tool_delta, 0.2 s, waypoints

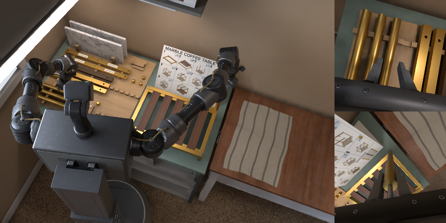R 399 1531 1022, 1 100 0, 65 0 -76, 26. L -564 1756 1148, -40 90 15, 35 0 94, 35. Base. Camera 1849, 5 87 49, 100 -5 0

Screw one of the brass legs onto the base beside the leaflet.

R500499502500500558474 L500500500 B500500500
